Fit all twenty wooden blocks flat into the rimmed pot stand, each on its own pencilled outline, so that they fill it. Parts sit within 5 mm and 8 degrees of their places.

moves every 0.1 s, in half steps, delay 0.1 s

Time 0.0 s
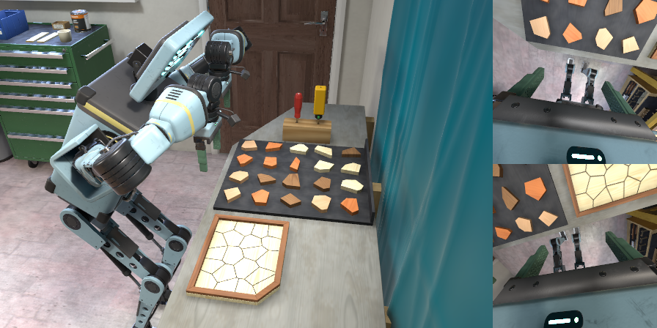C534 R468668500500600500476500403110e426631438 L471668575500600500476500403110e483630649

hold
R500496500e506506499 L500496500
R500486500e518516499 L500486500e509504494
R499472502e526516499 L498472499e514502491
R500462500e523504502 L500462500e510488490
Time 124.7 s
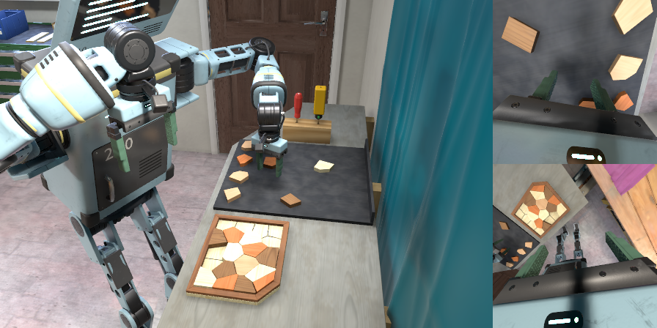C534 R447614421500600500437500422110e384593391 L510707545500600500419500559064e504630614

L507518599500514500500
L505514571502510501500
L502508541503506500500
L503502517e486506509
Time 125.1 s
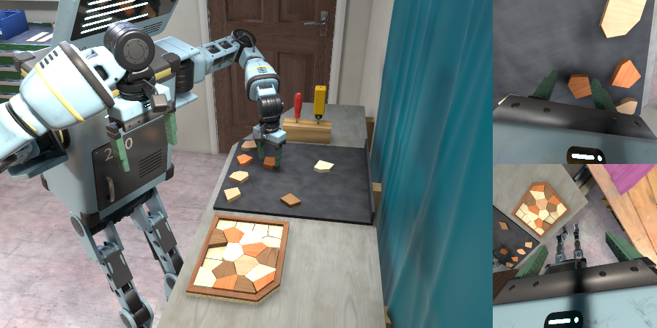C534 R447614421500600500437500422110e384593391 L511711564500600499425500566064e487628630

L501500506500500500500e492508504
L500500500e498500503
hold
hold
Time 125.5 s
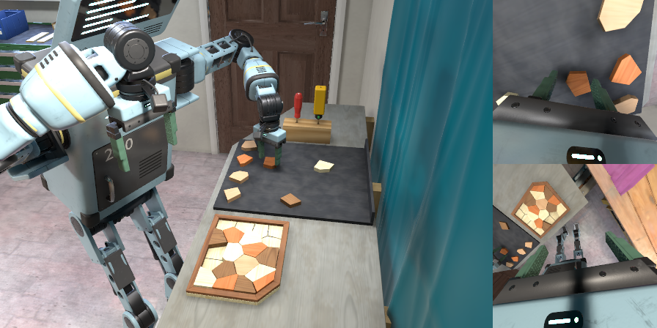C534 R447614421500600500437500422110e385593391 L511711565500600499425501566064e485628632

hold
hold
B499498500
B497493500
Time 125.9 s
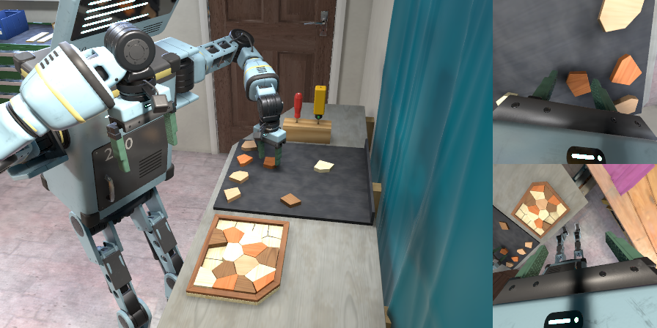C534 R447614421500600500437500422110e384593391 L511711565500600499425500566064e485628631

B494486500
B491479499
B488473499
B486469499
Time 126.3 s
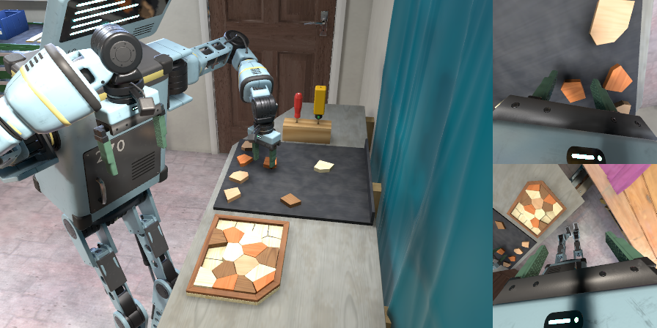C534 R441614417500600500437500423110e379593388 L505711561500600499425500566064e480628629

B486468499
B486469499
B488471500
B490476500
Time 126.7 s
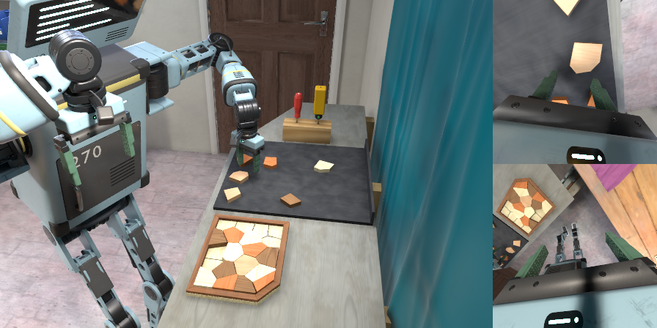C534 R426614410500600500437500423110e365593381 L491711554500600500425500567064e467628621

B492482499
B495489499
hold
hold
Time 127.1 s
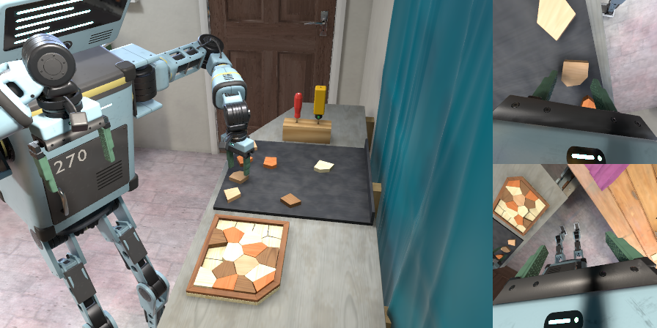C534 R419614406500600500436500423110e357593377 L484711550500600500425501567064e459628617

hold
hold
hold
hold
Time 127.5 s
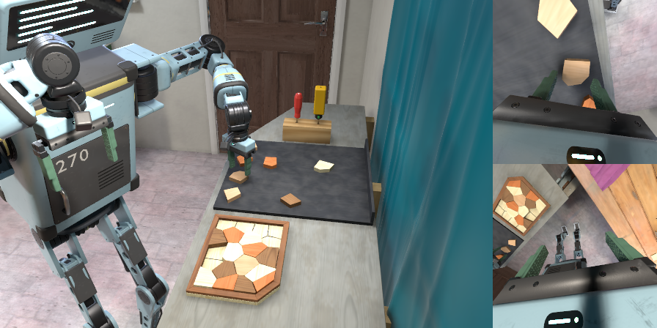C534 R420614406500600500436500423110e357593377 L485711550500600499425500567064e459628617

hold
hold
L497516498
L491528496499500502500
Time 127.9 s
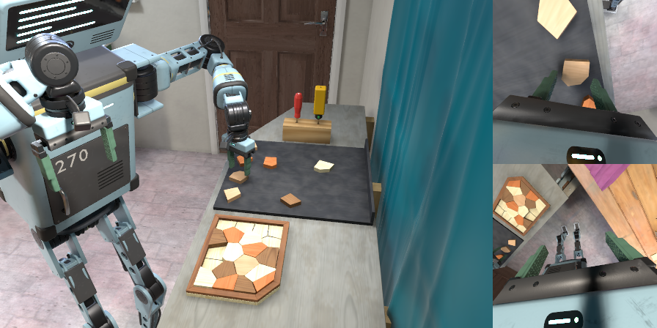C534 R420614406500600500436500423110e357593377 L485711550500600499425501567064e459628617

L492526497
L498516499
L500508500
hold
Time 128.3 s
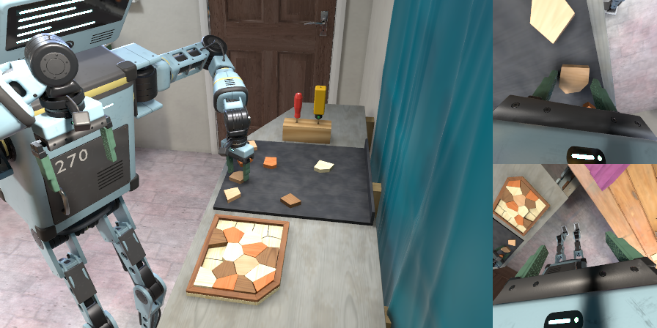C534 R420614406500600500436500423110e357593377 L484716550499600499425500567064e461628615

hold
L500500500500500500484
hold
hold
hold
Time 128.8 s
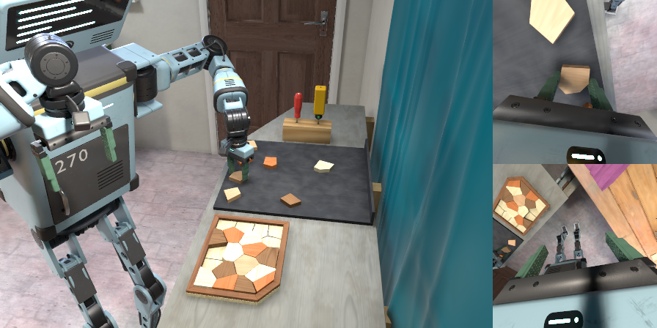C534 R420614406500600500436500423110e357593377 L484716550499600499425500567053e461628615

hold
hold
L500478500
L501458498500498500500
L505454484500486500500
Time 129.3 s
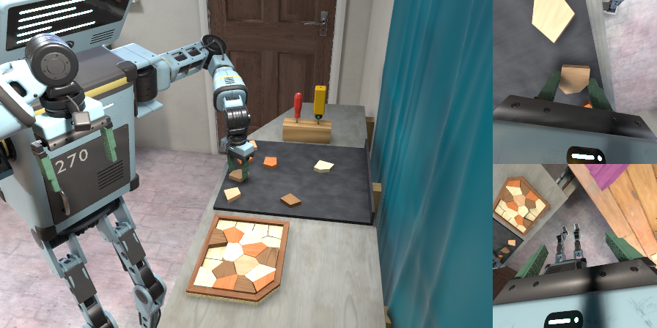C534 R420614406500600500436500423110e357593377 L484712550499600499425500566053e460628617

L512462464500472500500
L522478432500452500500
L533492405502432501500
L538498387502422501500
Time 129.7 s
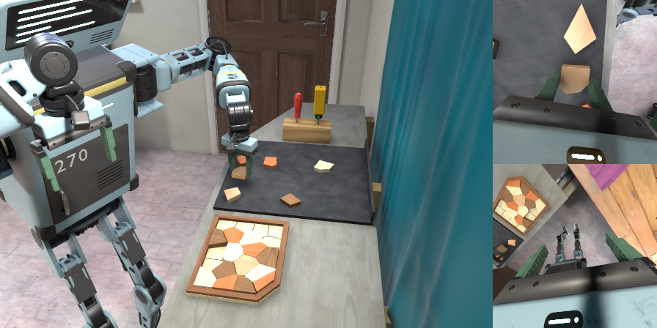C534 R420614406500600500436500423110e357593377 L488706536500600500407500536053e471629607

L541500376500418500500e590506390
L541500374498414499500
L541498374498414499500
L541498374500414500500
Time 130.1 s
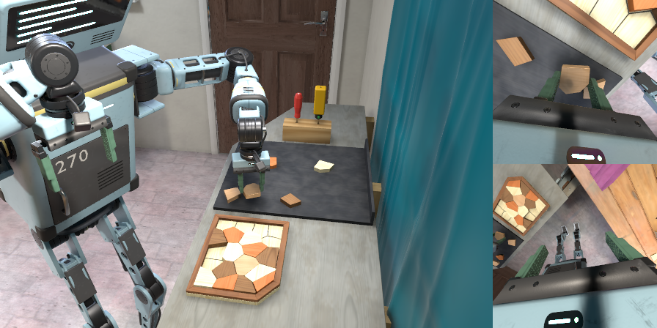C534 R420614406500600500436500423110e357593377 L496706512499600500402499480053e486630588

L539500375500416500500
L539502375498416499500e528506377
L539500380500416497500e517504379
L535502394500428497500e506508393
